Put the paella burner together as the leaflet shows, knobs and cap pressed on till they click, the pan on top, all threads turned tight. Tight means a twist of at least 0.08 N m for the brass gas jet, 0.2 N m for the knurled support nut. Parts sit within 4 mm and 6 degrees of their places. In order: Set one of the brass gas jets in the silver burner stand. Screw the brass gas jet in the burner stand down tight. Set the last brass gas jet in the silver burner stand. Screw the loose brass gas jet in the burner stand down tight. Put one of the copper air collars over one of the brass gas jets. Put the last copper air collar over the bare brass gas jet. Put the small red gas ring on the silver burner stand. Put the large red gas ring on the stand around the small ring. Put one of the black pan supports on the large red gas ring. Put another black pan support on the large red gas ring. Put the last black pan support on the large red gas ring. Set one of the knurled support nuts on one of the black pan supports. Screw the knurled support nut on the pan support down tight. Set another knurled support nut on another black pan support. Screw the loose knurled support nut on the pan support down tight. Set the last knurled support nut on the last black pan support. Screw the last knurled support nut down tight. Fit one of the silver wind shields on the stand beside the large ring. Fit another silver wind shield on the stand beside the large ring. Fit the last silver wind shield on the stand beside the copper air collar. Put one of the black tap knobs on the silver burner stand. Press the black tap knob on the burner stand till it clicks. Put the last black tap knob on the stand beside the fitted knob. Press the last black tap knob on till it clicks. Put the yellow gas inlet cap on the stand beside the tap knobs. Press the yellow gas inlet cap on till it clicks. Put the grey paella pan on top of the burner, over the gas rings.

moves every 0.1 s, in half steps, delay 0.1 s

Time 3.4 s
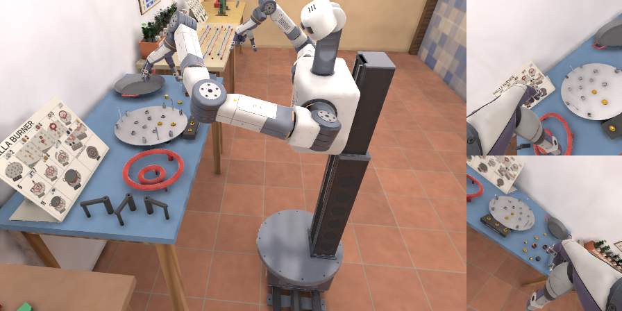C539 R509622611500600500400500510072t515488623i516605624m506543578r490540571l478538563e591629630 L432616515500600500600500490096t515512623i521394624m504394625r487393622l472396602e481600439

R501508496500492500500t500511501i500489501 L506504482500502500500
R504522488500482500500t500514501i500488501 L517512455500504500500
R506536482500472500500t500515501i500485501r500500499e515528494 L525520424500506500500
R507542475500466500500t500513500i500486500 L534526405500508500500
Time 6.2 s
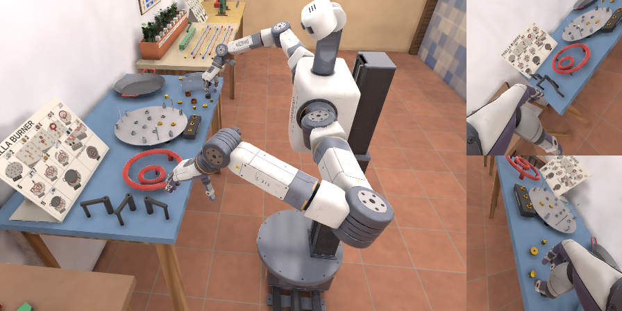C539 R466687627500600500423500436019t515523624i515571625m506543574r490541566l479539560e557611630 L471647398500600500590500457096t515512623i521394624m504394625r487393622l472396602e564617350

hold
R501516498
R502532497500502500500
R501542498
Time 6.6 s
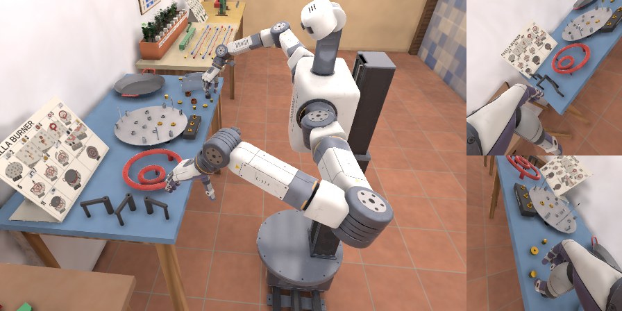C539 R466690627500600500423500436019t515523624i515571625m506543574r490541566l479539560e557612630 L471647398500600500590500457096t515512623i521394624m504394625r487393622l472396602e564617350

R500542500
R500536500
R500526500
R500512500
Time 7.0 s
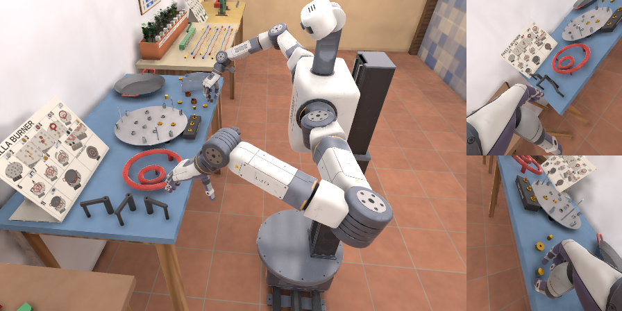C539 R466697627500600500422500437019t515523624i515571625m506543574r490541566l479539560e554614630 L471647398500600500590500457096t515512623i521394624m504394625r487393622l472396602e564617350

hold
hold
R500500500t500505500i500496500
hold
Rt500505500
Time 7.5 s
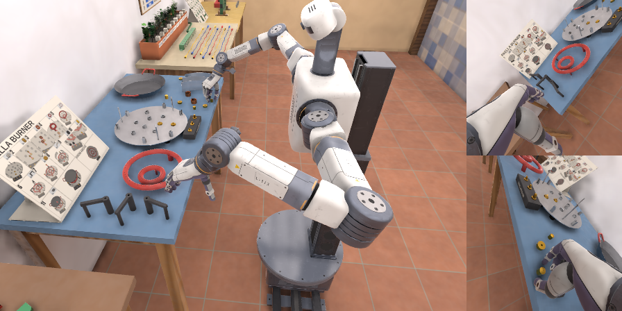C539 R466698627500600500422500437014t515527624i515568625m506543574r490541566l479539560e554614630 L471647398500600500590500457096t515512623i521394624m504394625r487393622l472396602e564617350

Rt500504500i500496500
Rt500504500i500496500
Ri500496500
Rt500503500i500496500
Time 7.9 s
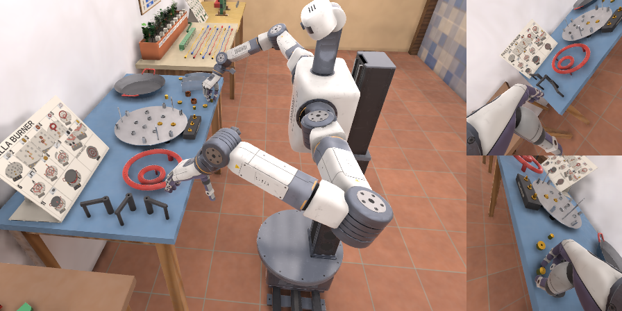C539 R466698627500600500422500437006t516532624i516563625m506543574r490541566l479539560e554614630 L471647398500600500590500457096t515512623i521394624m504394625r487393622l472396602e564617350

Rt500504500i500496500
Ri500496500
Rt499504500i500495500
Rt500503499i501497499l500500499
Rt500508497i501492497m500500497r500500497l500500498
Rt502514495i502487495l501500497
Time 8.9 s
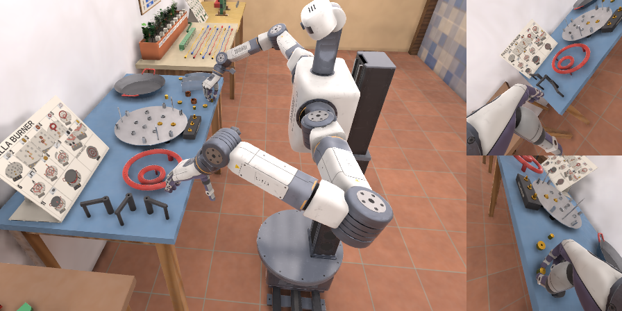C539 R466698627500600500422500437003t515534624i516560625m506544570r490540562l479540555e554614630 L471647398500600500590500457096t515512623i521394624m504394625r487393622l472396602e564617350

Rm500500497r500500497l500500498
hold
Rm500500497r500501497l500501498
R501486498
R502460497m500500497r500501498l500501498
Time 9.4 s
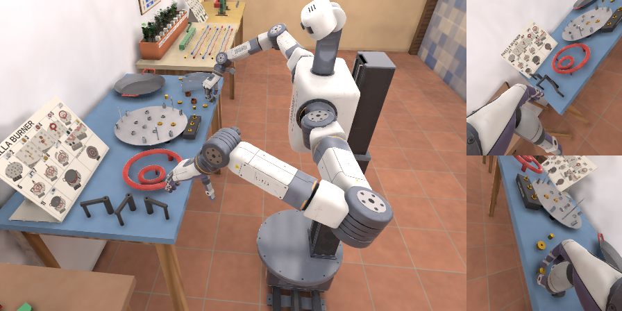C539 R466698627500600500422500437003t515534624i516560625m506544566r490541558l478541553e555614630 L471647398500600500590500457096t515512623i521394624m504394625r487393622l472396602e564617350

R513434490
R530420480
R551426466m500501498r500501499
R569446452
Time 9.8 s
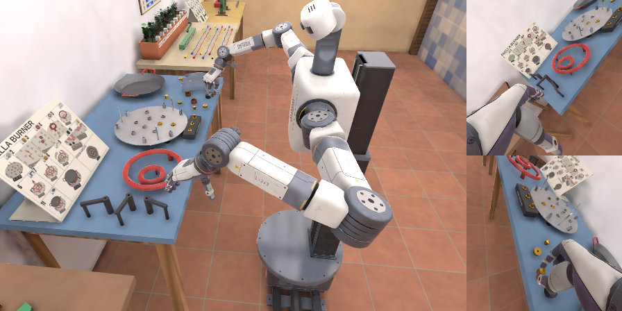C539 R472682623500600500422500437003t515534624i516560625m506544563r490542557l478541551e567613632 L471647398500600500590500457096t515512623i521394624m504394625r487393622l472396602e564617350

R580470441
R584486439
R549494465
R487498510
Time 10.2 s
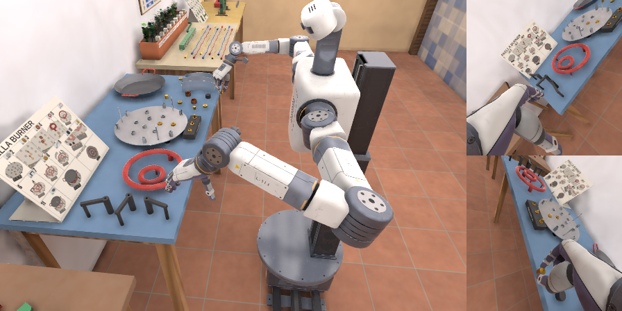C539 R486678612500600500422500437003t515534624i516560625m506545562r490542556l478541551e585634631 L471647398500600500590500457096t515512623i521394624m504394625r487393622l472396602e564617350

R434498548
R413498565e402372503
R418498561
R434500548
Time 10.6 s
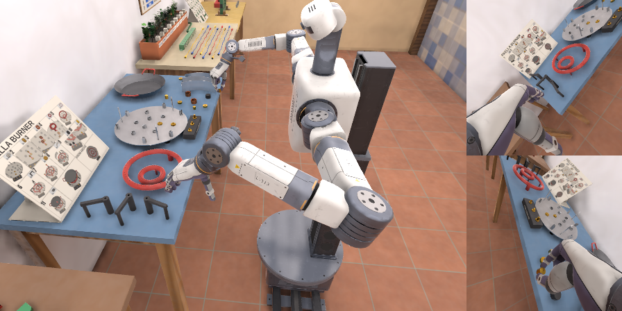C539 R474678621501600500422501437003t515534624i516560625m506545562r490542556l478541551e568612632 L471647398500600500590500457096t515512623i521394624m504394625r487393622l472396602e564617350

R453498532
hold
R495500504
hold
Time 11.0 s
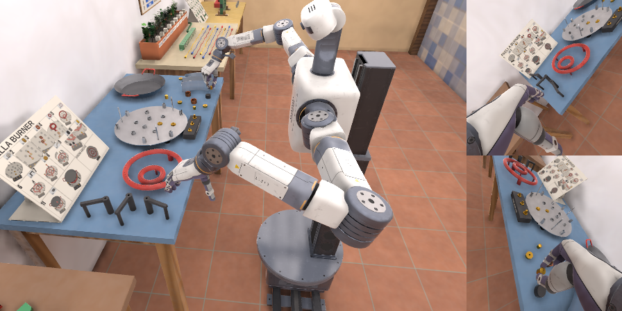C539 R466678627501600500423500437003t515534624i516560625m506545562r490542556l478541551e560608630 L471647398500600500590500457096t515512623i521394624m504394625r487393622l472396602e564617350

hold
B500500501
B500497510
B500492527
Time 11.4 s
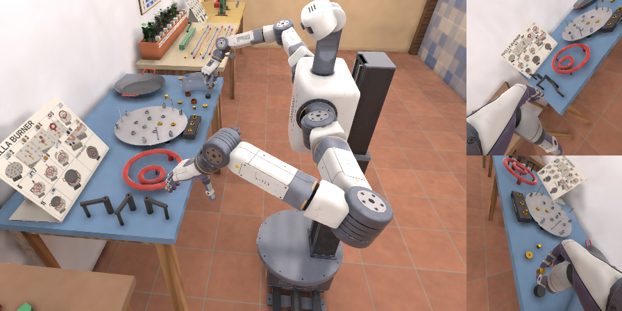C539 R465678626500600500423500436003t515534624i516560625m506545562r490542556l478541551e559608630 L472647397500600500591500458096t515512623i521394624m504394625r487393622l472396602e565617350

R500498500 B500486546
B499483558
B499482561
B498483557
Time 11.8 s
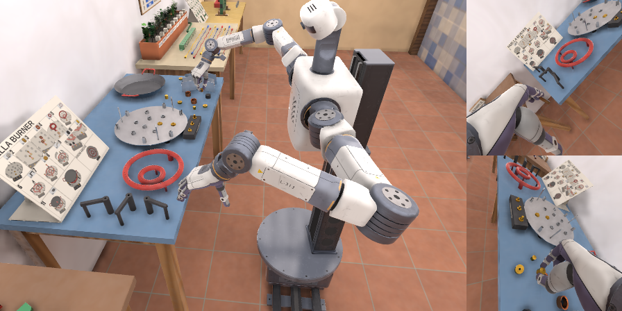C539 R446677613500600500434500425003t515534624i516560625m506545562r490542556l478541551e538608631 L488647387500600500596500472096t515512623i521394624m504394625r487393622l472396602e587617355

B498487544
B499493526
hold
R500500500499500502500
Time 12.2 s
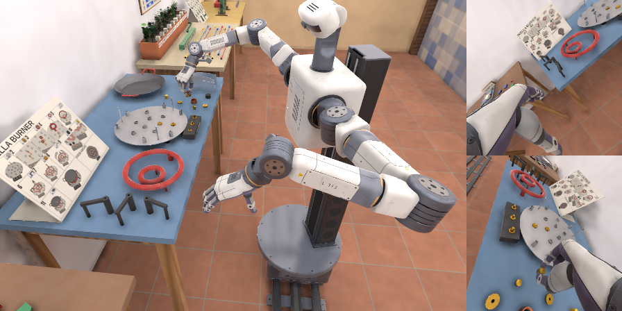C539 R437678603500600500441500419003t515534624i516560625m506545562r490542556l478541551e526608630 L499647383500600500598500481096t515512623i521394624m504394625r487393622l472396602e600617360

hold
R500500500
hold
hold
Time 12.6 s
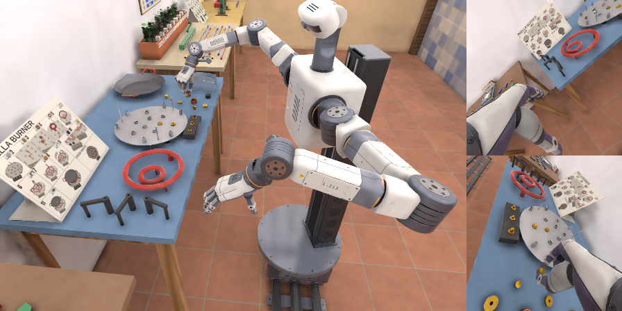C539 R437678604500600500440500420003t515534624i516560625m506545562r490542556l478541551e527609630 L498647383500600500598500481096t515512623i521394624m504394625r487393622l472396602e600617359

hold
R500476500
R500448500
R500420500
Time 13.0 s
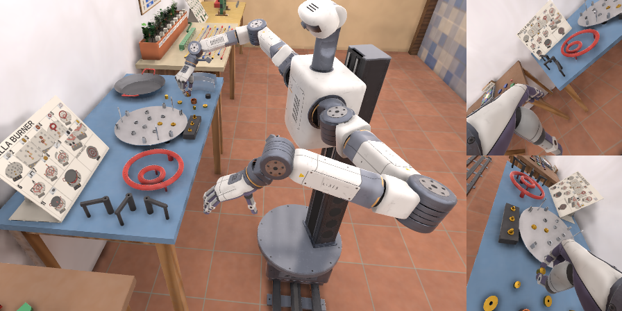C539 R437673604500600500440500420003t515534624i516560625m506545562r490542556l478541551e528608630 L498647383500600500598500481096t515512623i521394624m504394625r487393622l472396602e600617360

R501406498
R500396500
R500396500
R500402500
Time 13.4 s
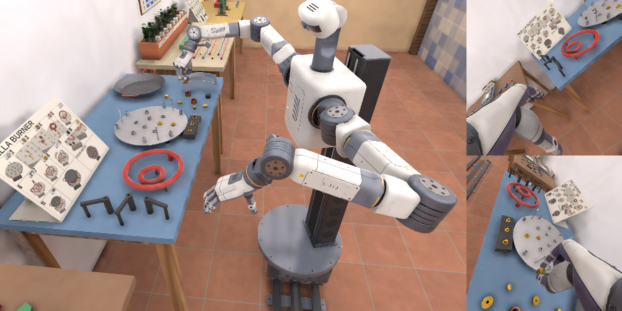C539 R437653604499600500440499420003t515534624i516560625m506545562r490542556l478541551e530603630 L498647383500600500598500481096t515512623i521394624m504394625r487393622l472396602e600617360

R500408500
R500426500
R500450500
R500476500
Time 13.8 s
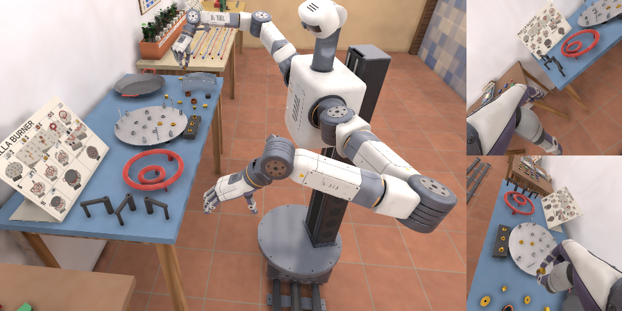C539 R437638604500600500440499420003t515534624i516560625m506545562r490542556l478541551e530598628 L498647383500600500598500481096t515512623i521394624m504394625r487393622l472396602e600617360

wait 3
R500500500
hold
R502500504
R504500511500502500500
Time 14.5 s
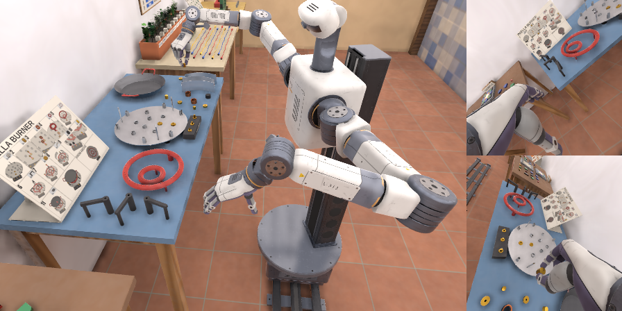C539 R437637604500600500440500420003t515534624i516560625m506545562r490542556l478541551e530597628 L498647383500600500598500481096t515512623i521394624m504394625r487393622l472396602e600617360

R505500519500504500500
R509500527500506500500e515502507
R513502532500508500500e520500507
R515502537500508500500e523504510
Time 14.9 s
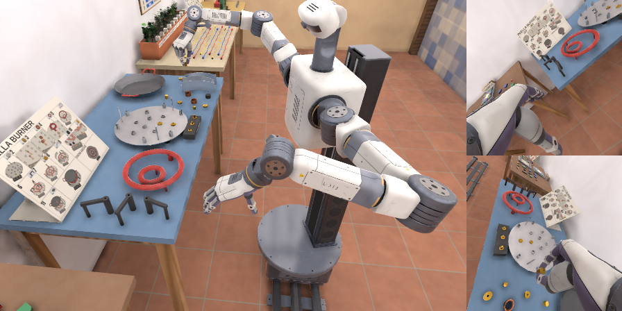C539 R440637610500600499437499423003t515534624i516560625m506545562r490542556l478541551e532598629 L498647383500600500598500481096t515512623i521394624m504394625r487393622l472396602e600617360

R517506541500510500500e522508511
R519508545500510500500e528516513
R520512546500510500500e528518513
R523516545501510498500e528520513
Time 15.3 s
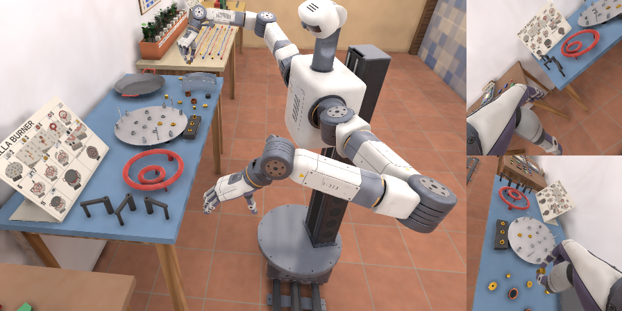C539 R444639619500600499431499427003t515534624i516560625m506545562r490542556l478541551e537601632 L498647383500600500598500481096t515512623i521394624m504394625r487393622l472396602e600617360

R523520543501510498500e528524513
R522526537500510500500e528526513
R519530532500508500500e523532513
R516532525500506500500e520532510
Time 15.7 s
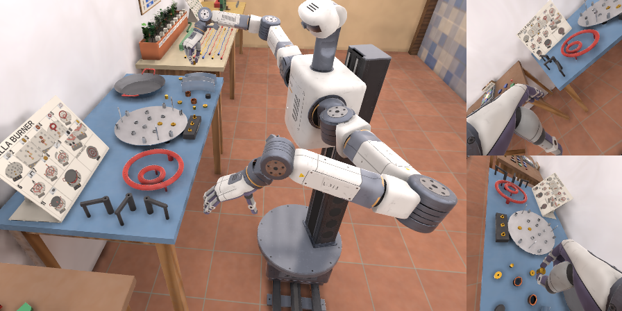C539 R448643625500600499427499431003t515534624i516560625m506545562r490542556l478541551e543607635 L498647383500600500598500481096t515512623i521394624m504394625r487393622l472396602e600617360

R512536517501506498500e514530508
R508538509e512534507
R503542500e504536505
R497546488e499544504
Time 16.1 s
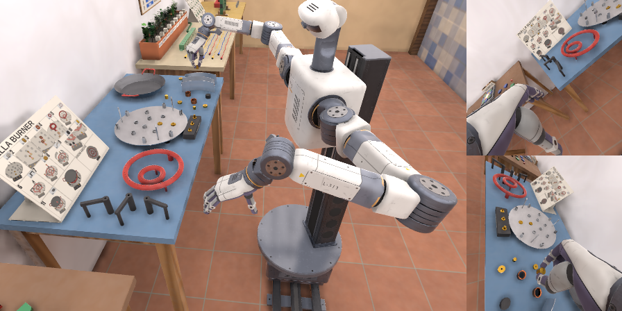C539 R449652627500600500425500433003t515534624i516560625m506545562r490542556l478541551e545614636 L498647383500600500598500481096t515512623i521394624m504394625r487393622l472396602e600617360

R490544480500498500500e492546501
R486534472502494501500e486544499
R483530467500492500500
R479524461500492500500e472546494
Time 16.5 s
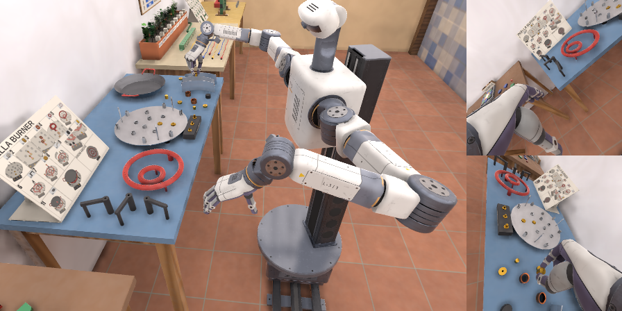C539 R446659621500600499428500430003t515534624i516560625m506545562r490542556l478541551e542625636 L498647383500600500598500481096t515512623i521394624m504394625r487393622l472396602e600617360

R474522455500492500500e470516493
R474512452502490501500e469506491
R473508449500488500500e461512488
R473502449500488500500e461516485
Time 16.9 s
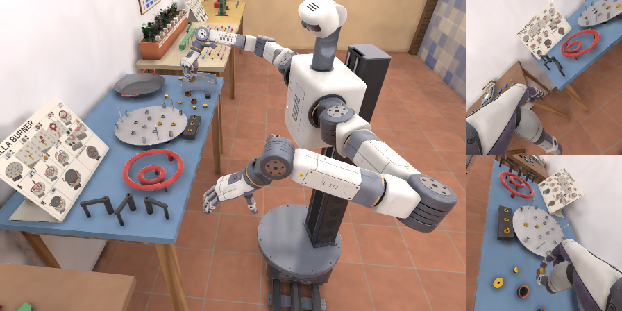C539 R441662611500600500434500425003t515534624i516560625m506545562r490542556l478541551e535628634 L498647383500600500598500481096t515512623i521394624m504394625r487393622l472396602e600617360

R470496450500488500500e459508484
R473496449500488500500e462506484
R474490455499490502500e464498485
R476488456499490502500e467498485
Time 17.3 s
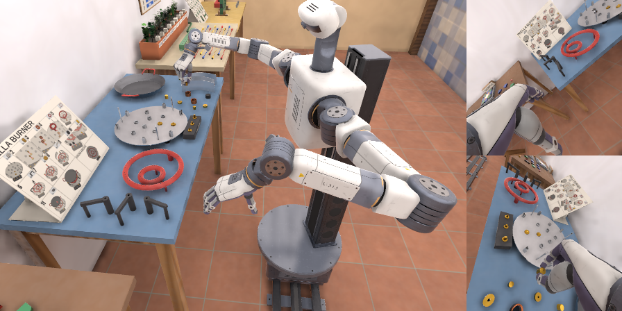C539 R436661603500600500439500421003t515534624i516560625m506545562r490542556l478541551e527629631 L498647383500600500598500481096t515512623i521394624m504394625r487393622l472396602e600617360

R477486460500490500500e465494483
R481486465500492500500e467494485
R485484471500494500500e477494487
R488486476500494500500e478494489
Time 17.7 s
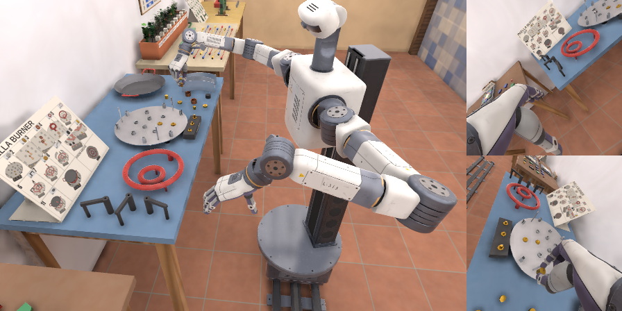C539 R431658595500600500444500417003t515534624i516560625m506545562r490542556l478541551e521628628 L498647383500600500598500481096t515512623i521394624m504394625r487393622l472396602e600617360

R489488482e480492490
R492492487500496500500e489492494
R496494492
hold
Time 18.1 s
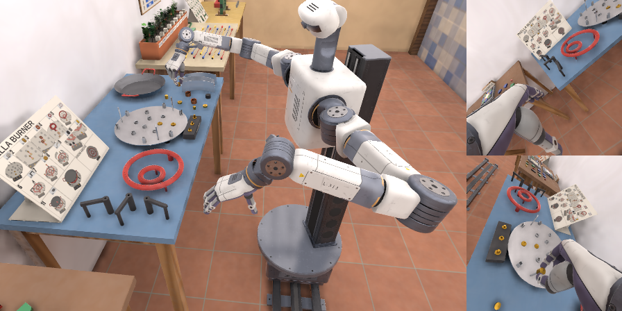C539 R430656593500600500446500416003t515534624i516560625m506545562r490542556l478541551e518627626 L498647383500600500598500481096t515512623i521394624m504394625r487393622l472396602e600617360

hold
R500500500
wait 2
R483514472500494500500
R464526442500490500500
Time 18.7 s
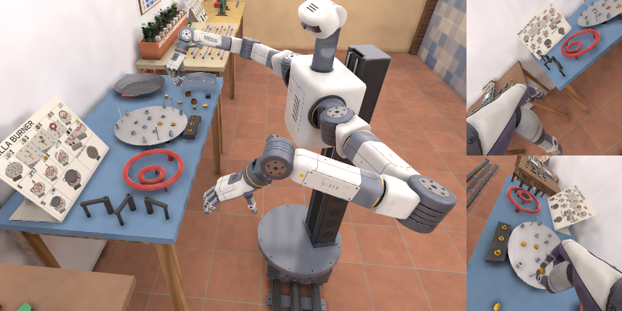C539 R430656592500600500446500416003t515534624i516560625m506545562r490542556l478541551e517627625 L498647383500600500598500481096t515512623i521394624m504394625r487393622l472396602e600617360

R446538419500486500500
R441540410500484500500
R440546407500484500500
R443552409500484500500
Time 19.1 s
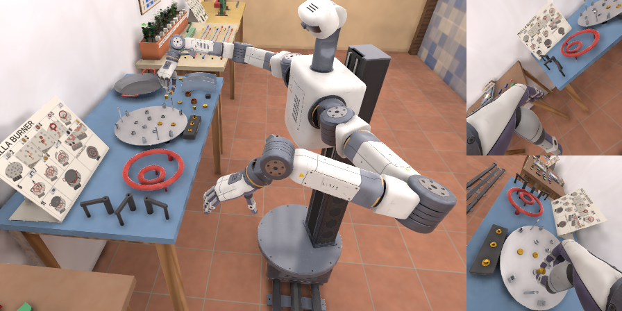C539 R419664576500600500455500410003t515534624i516560625m506545562r490542556l478541551e502631614 L498647383500600500598500481096t515512623i521394624m504394625r487393622l472396602e600617360

R449566421502486501500
R457580432502488501500
R471580455499492502500e474528455
R485568476499496502500e487520475
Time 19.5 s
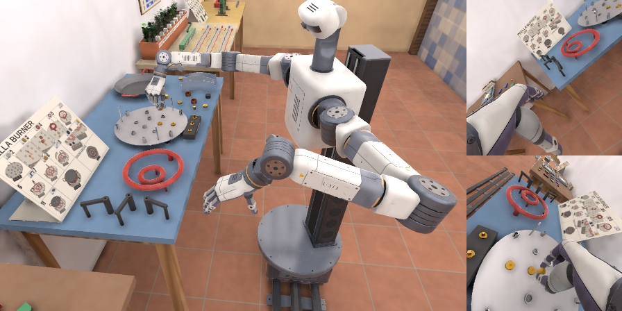C539 R408680560501600500465500407003t515534624i516560625m506545562r490542556l478541551e492637601 L498647383500600500598500481096t515512623i521394624m504394625r487393622l472396602e600617360

R495540494
hold
R500500500
hold
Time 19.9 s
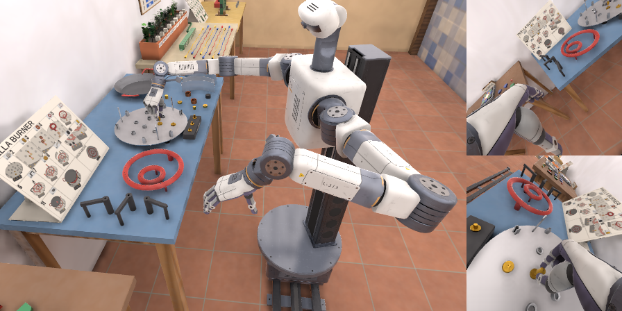C539 R407685559500600500465500406003t515534624i516560625m506545562r490542556l478541551e492639600 L498647383500600500598500481096t515512623i521394624m504394625r487393622l472396602e600617360

hold
R500502500
R502506501
R503510500
R503510500
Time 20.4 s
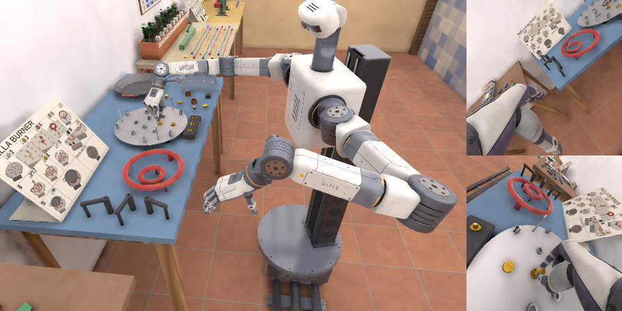C539 R408687559500600500465500406003t515534624i516560625m506545562r490542556l478541551e492639600 L498647383500600500598500481096t515512623i521394624m504394625r487393622l472396602e600617360

R500510500
R500508500
R500508500
R500510500
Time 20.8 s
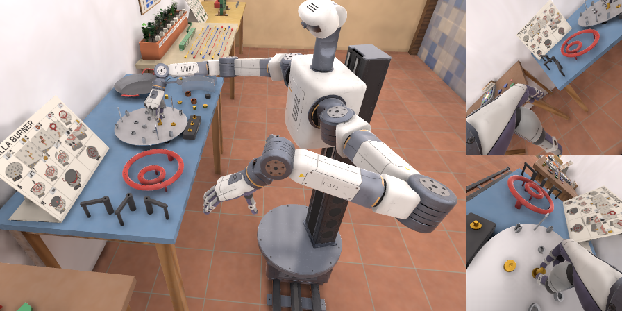C539 R408689559500600500465500406003t515534624i516560625m506545562r490542556l478541551e492640600 L498647383500600500598500481096t515512623i521394624m504394625r487393622l472396602e600617360

R500508500
hold
R500500500
hold
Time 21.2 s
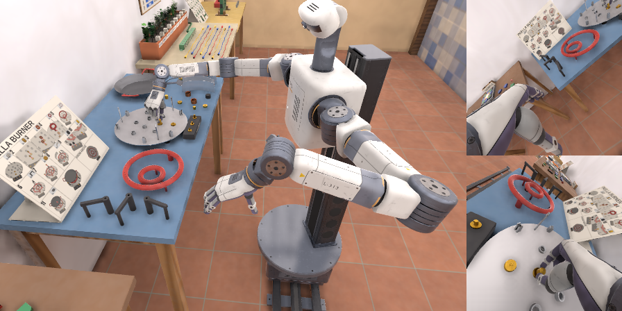C539 R408689559500600500465500406003t515534624i516560625m506545562r490542556l478541551e492640600 L498647383500600500598500481096t515512623i521394624m504394625r487393622l472396602e600617360

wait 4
Rt501506498i501494498m500500501r500500501l500500501
Rt500496500i500504500m500500502r500499502
Rt499495500i501505500m500500503l500499502
Rt495497500i505503500r500499502l501499502
Rt491501500i509499500m500500502r500500502l501499502
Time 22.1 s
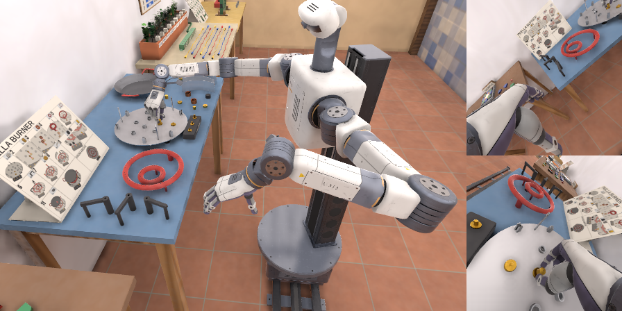C539 R408689559500600500465500406009t515531624i516564625m506545565r490541558l478541553e492640600 L498647383500600500598500481096t515512623i521394624m504394625r487393622l472396602e600617360

Rt488505500i510495500m500499502r500500502
Rt492507500i508494500r500500502l500500501
Rt499508499i502493499m500500502l500500501
Rt506510499i497491498l500500501
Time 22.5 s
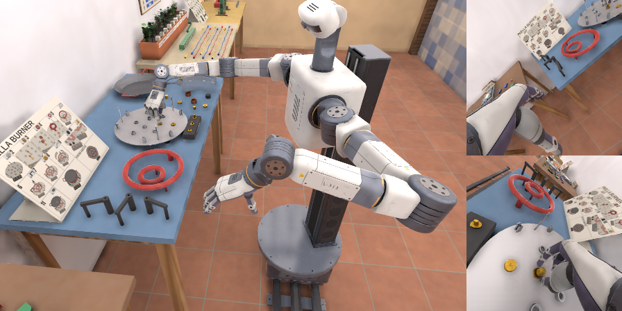C539 R408689559500600500465500406001t503535624i528559625m506544567r490541560l478540555e492640600 L498647383500600500598500481096t515512623i521394624m504394625r487393622l472396602e600617360

Rt509511498i494489497r500500501
Rt510507499i496493498l500500501
Ri496494498
Rt510507498m500500501
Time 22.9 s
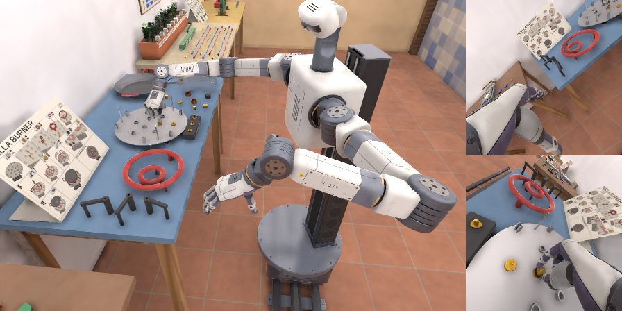C539 R408689559500600500465500406000t506538624i524555625m506545568r490541562l478540556e492640600 L498647383500600500598500481096t515512623i521394624m504394625r487393622l472396602e600617360

Rt510508498i496493497
Rt510509497i496493497
Rt510510496i496492496
Rt509511496i496491496r500500501
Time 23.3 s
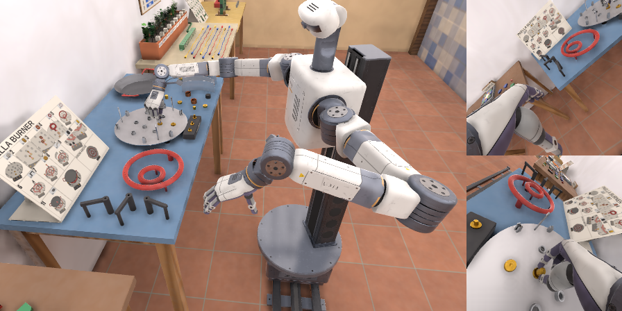C539 R408689559500600500465500406002t510535624i520558626m506545569r490541562l478540556e492640600 L498647383500600500598500481096t515512623i521394624m504394625r487393622l472396602e600617360

Rt509512496
hold
Rt503500499i500501500
Rt501497499i499504500
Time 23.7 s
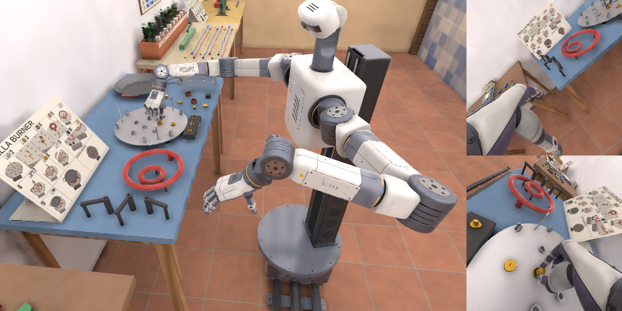C539 R407689559500600500465500406004t516533624i516560625m506545569r490541562l478540556e492640600 L498647383500600500598500481096t515512623i521394624m504394625r487393622l472396602e600617360

Rt501496500i500505500
Rt497497500i502503500
Rt492500500i507500500
Rt488504500i511496500
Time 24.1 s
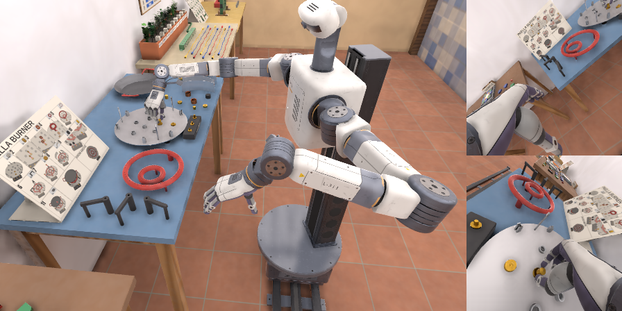C539 R408689559500600500465500406010t515530624i517564625m506545569r490541562l478540556e492640600 L498647383500600500598500481096t515512623i521394624m504394625r487393622l472396602e600617360

Rt488506500i510494500
Rt495507500i505494500
Rt503509499i499492498
Rt509511499i495489497
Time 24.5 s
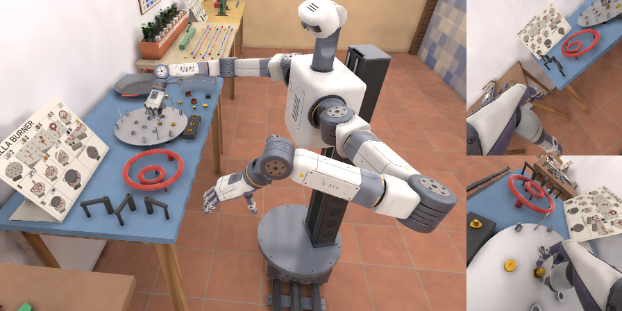C539 R408689559500600500465500406000t503536624i528558625m506545569r490541562l478540556e492640600 L498647383500600500598500481096t515512623i521394624m504394625r487393622l472396602e600617360

Rt510508499
Rt509507499i496494498
Rt509507498
Rt510508498i496494497
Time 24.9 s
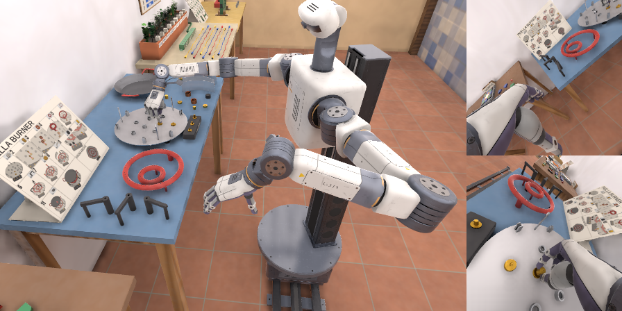C539 R408689559500600500465500406000t506537624i524556625m506545569r490541562l478540556e492640600 L498647383500600500598500481096t515512623i521394624m504394625r487393622l472396602e600617360

Rt510508497i496493497
Rt511509497i496493497
Rt510510496i496491496
Rt509512496i497491496
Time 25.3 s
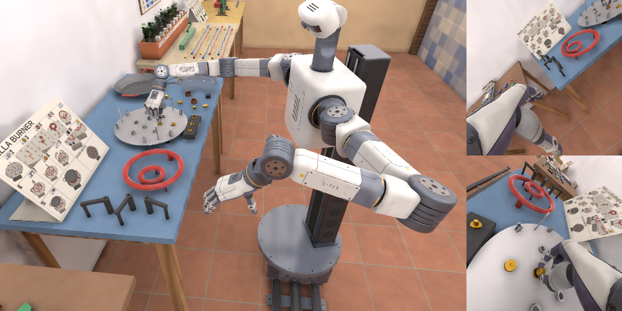C539 R408689559500600500465500406002t511534624i519558625m506545569r490541562l478540556e492640600 L498647383500600500598500481096t515512623i521394624m504394625r487393622l472396602e600617360

hold
Rt504501499i498501500
Rt502498499i498503500
Rt502496499i499505500
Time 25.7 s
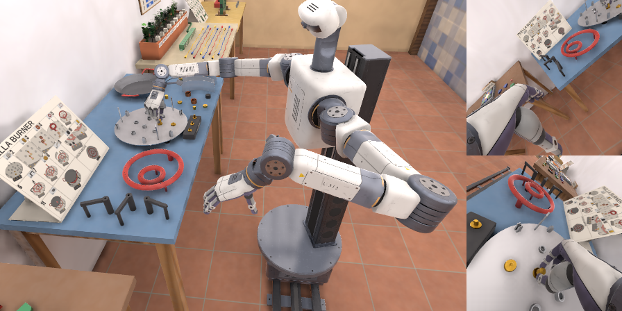C539 R408689559500600500465500406005t515533624i516560625m506545569r490541562l478540556e492640600 L498647383500600500598500481096t515512623i521394624m504394625r487393622l472396602e600617360

Rt499497500
Rt494499500i505502500
Rt489502500i510498500
Rt488506500i512495500
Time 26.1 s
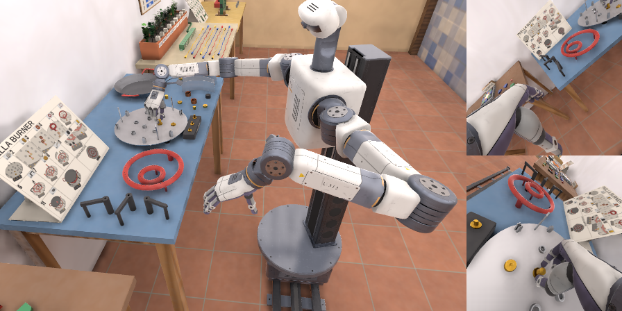C539 R408689559500600500465500406009t513530624i518564625m506545569r490541562l478540556e492640600 L498647383500600500598500481096t515512623i521394624m504394625r487393622l472396602e600617360

Rt492507500i507494500
Rt500508500i501492499
Rt506510499i495489498
Rt509511498i494489496
